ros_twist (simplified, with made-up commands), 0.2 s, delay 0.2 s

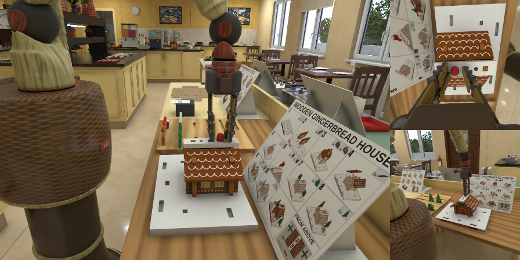R 583 -40 182, 0 -2 -100, -98 -20 0, 36. Base. Camera 594 -718 445, -12 93 -35, 99 13 1

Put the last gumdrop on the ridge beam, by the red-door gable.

twist: {linear: {x: -0.103, y: 0.170, z: 0.056}, angular: {x: 0.01, y: -0.01, z: 0.00}}
gripper: {position: 0.037}
cmd_vel: {linear: {x: 0.000, y: 0.000}, angular: {z: 0.00}}
